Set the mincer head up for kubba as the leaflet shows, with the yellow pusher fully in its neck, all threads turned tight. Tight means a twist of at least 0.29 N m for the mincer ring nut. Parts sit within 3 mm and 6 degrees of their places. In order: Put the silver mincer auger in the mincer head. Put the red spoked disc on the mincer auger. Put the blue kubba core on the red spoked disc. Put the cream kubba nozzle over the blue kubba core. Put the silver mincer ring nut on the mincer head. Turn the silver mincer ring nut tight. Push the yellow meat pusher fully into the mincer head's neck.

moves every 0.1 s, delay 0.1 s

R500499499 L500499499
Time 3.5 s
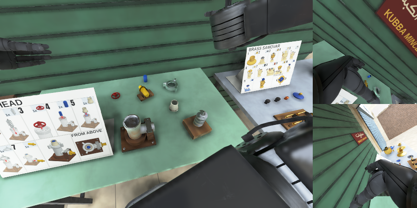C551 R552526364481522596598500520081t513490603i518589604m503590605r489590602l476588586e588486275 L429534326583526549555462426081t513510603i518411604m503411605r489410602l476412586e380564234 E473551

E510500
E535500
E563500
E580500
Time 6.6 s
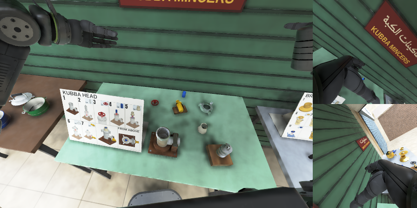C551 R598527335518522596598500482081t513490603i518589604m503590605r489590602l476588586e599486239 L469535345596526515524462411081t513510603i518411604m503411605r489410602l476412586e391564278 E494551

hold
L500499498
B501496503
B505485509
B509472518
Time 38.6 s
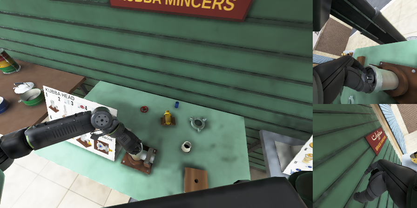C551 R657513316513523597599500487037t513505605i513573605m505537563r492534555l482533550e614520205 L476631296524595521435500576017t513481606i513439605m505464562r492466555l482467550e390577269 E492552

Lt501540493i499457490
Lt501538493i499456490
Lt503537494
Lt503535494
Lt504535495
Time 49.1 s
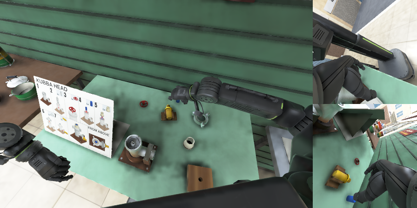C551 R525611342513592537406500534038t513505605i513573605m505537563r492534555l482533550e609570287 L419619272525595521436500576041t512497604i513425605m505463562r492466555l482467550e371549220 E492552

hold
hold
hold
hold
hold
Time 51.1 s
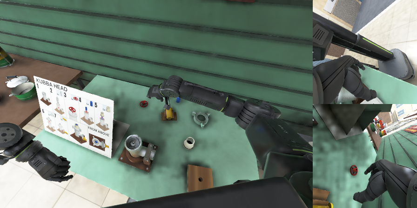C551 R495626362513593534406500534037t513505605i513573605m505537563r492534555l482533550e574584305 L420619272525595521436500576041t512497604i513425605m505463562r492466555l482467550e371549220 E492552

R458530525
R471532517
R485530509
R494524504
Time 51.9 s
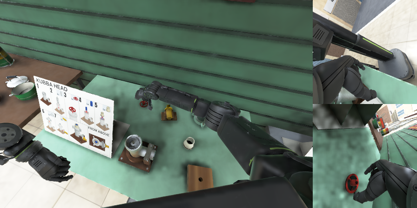C551 R481642370513593535406500534038t513505605i513573605m505537563r492534555l482533550e557588306 L420619272525595521435500576041t512497604i513425605m505463562r492466555l482467550e371549220 E492552

hold
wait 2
R500507501t500504500i500494500
R499515502
R499518503t500504500i500494500
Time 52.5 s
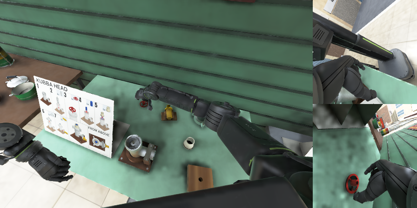C551 R480643371512593535406500534034t513507605i513570605m505537563r492534555l482533550e556588306 L420619272525595521436500576041t512497604i513425605m505463562r492466555l482467550e371549220 E492552

R501516503t500504500i500495500
R501510501t500504500i500495500
Rt500504500i500495500
Rt500504500i500496500
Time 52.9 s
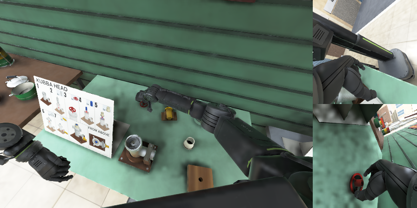C551 R480648372512593535406500534026t513512605i513564605m505537563r492534555l482533550e554590305 L420619272525595521436500576041t512497604i513425605m505463562r492466555l482467550e371549220 E492552

R501500499t500504500i500496500
Rt500504500i500496500
Rt499505500i499496500
Rt499505500i499496500
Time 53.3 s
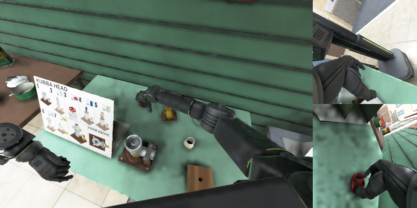C551 R480648372512593535406500534019t513516605i513559605m505537563r492534555l482533550e554590305 L420619272525595521436500576041t512497604i513425605m505463562r492466555l482467550e371549220 E492552

Rt500505500i500496500
Rt500505500i500495500
Rt500505500i500495500
Rt500505500i500495500
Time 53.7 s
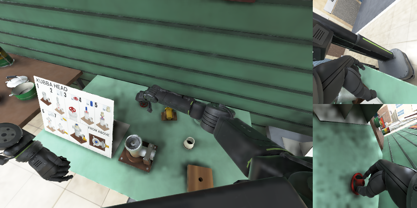C551 R480648372512593535406500534011t513522605i513554605m505537563r492534555l482533550e554590305 L420619272525595521436500576041t512497604i513425605m505463562r492466555l482467550e371549220 E492552

Rt500505500i501495500
Rt500502499i500498499
Rt501506498i501494498m500500498l501500499
Rt501511496i502490496m500500497r500500497l501500498
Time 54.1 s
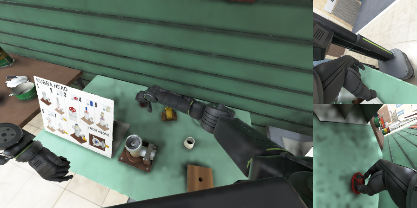C551 R480648372512593535406500534008t513524605i513552606m505537563r492534555l482533550e554590305 L420619272525595521436500576041t512497604i513425605m505463562r492466555l482467550e371549220 E492552

Rt501511497i502490497
Ri502489496m500500497l501500498
Rt501510497m500500497r500500498l501500498
R501492498t501511497r500500498e502494503
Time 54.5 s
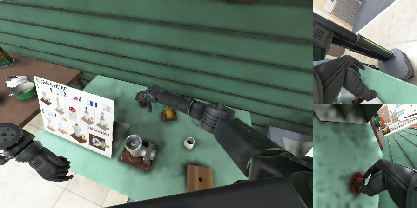C551 R480648372512593535406500534006t513526604i514550605m505537559r492534552l483533548e554590305 L420619272525595521436500576041t512497604i513425605m505463562r492466555l482467550e371549220 E492552

R501480496500499500500m500500497r500500498l500500498
R501467487500495500500r500500498l500500498
R501457472500489501500m500500498r500500498
R501455456500483501500m500500498r500500498l500500498
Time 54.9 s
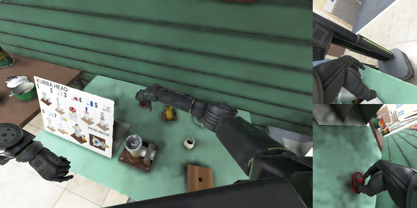C551 R480642370511593536405500531006t513526604i514550605m505537556r492534550l482533546e559587306 L420620272525595520436501576041t512497604i513425605m505463562r492466555l482467550e371549220 E492552

R501457445500478501500
R501461439500476501500
R501464436499475501500m500501498r500501499l500501499
R502465435499474501500
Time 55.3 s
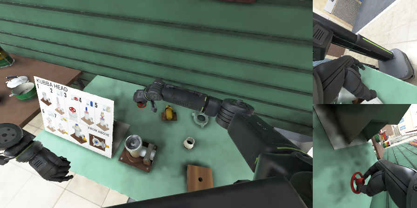C551 R479628353502592538400498509006t513526604i514550605m505537554r492534548l482533544e571584306 L420620272525595521436501576041t512497604i513425605m505463562r492466555l482467550e371549220 E492552

R502464435499474501500
R502463435499473500500e521482502
R501463435499473500500r499501499l500501499e515481504
R501464433500474499500
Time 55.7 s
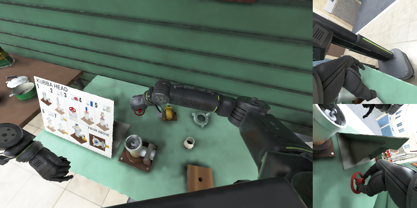C551 R479617333491592537402498481006t513526604i514550605m505538553r492534548l482534543e578579306 L420620272525595520436501576041t512497604i513425605m505463562r492466555l482467550e371549220 E492552

R499466432500474499500
R499470432500474499500
R498476433499475499500
R498487439499477499500
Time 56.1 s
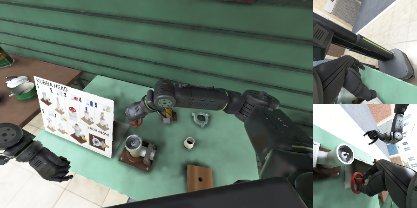C551 R478606312482592534411499454006t513526604i514550605m505538553r491535547l482535543e579575308 L420619272525595520436501576041t512497604i513425605m505463562r492466555l482467550e371549221 E492552

R498501449500481499500
R499511463500486500500
R499517477
R500515489499496500500
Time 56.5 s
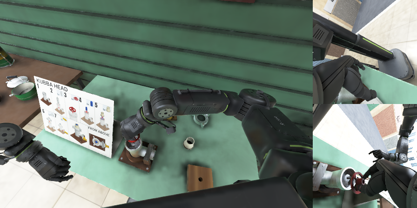C551 R477607296476592530422500437006t513526604i514550605m505538553r491535547l482535543e577577308 L420620273525595521436501576041t512497604i513425605m505463562r492466555l482467550e371549221 E492552

R501510495t502512497r500501500
hold
hold
hold
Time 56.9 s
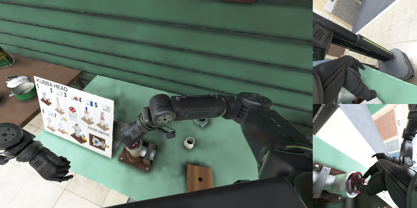C551 R477610295476593528424500436006t513526604i514550605m505538553r491536547l482535542e577578307 L420619272525595521436500576041t512497604i513425605m505463562r492466555l482467550e371549221 E492552

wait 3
R501500500
R501502502501500501500
R501504502501500502500
R502506502
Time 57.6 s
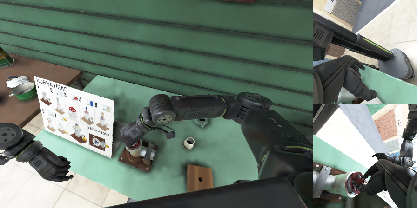C551 R477610295475593529423499436006t514526604i514551605m505538553r491536547l482535542e577578307 L420620272525595521436500576041t512497604i513425605m505463562r492466555l482467550e371549221 E492552

R502506500
R501507499
R501507499
R501507499
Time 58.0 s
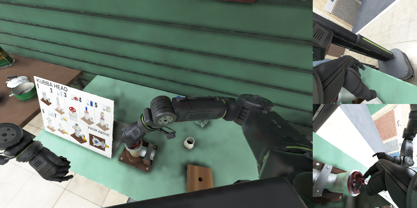C551 R477613296474592529423499436006t514526604i514551605m505538553r491536547l482535542e578580306 L420619272525595521436500576041t512497604i513425605m505463562r492466555l482467550e371549221 E492552

R501507499
R501507499
R501506499
hold
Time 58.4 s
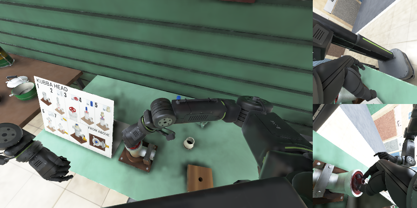C551 R477615296474592529424499436006t514526604i514551605m505538553r491536547l482535542e578581305 L420620272525595521435500576041t512497604i513425605m505463562r492466555l482467550e371549221 E492552

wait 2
Rt501508498i501492498
Rt500503499i500497499
Rt500499500i500501500
Rt500499500i500501500
Rt500498500i500502500
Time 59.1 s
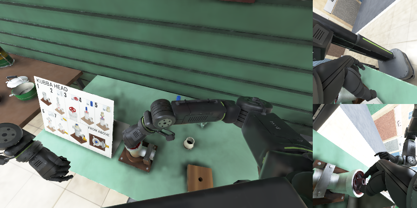C551 R477616296474592529424499436009t513524604i513553605m505538553r491536547l482535542e578581305 L420620273525595521436501576041t512497604i513425605m505463562r492466555l482467550e371549221 E492552

Rt500498500i500502500
Rt500494500i500506500m500500501r500499501l500500501
Rt500490500i500511500m500499505
Rt500485500i500516500r500498505l500499503
Rt500481500i499518500m500500505r500499504l501498505
